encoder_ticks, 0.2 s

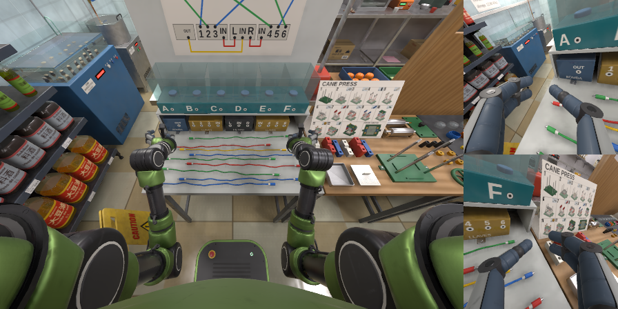R joints 8 -1 138 14 -79 73, 572 -325 991, 77 -54 -34, -40 -83 40, 26, tips 0 -22 145, 12 21 146, -12 21 146. L joints 8 -1 138 14 -78 73, 572 325 991, 77 54 -34, 40 -83 -40, 26, tips 0 22 146, 12 -21 147, -12 -21 147. Torso joints 508. Base. Head 0 55. Camera 105 0 1503, 57 0 -82, 0 -100 0
2143,2033,3615,2210,1152,2877,26,0,-22,145,12,21,146,-12,21,146,2144,2032,3614,2211,1155,2877,26,0,22,146,12,-21,147,-12,-21,147,508,0,0,2048,2047,2673

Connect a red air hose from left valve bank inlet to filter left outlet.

2105,2042,3608,2157,1158,2920,26,0,-23,145,12,21,146,-12,21,146,2124,2042,3603,2165,1163,2914,26,0,22,145,12,-21,147,-12,-21,147,508,0,0,2048,2047,2673
